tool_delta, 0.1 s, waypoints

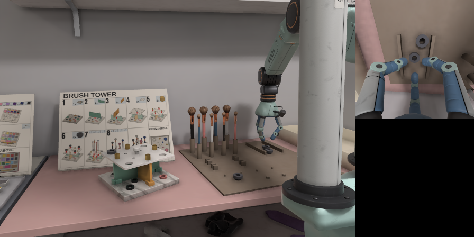R 364 308 1088, 0 100 0, -98 0 19, 36, tips 0 -26 146, 23 13 146, -23 13 147. Base. Camera 369, 0 20 98, 100 2 0

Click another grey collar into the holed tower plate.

R503498521500500500501t500501500i500500500m500499500 B500500500
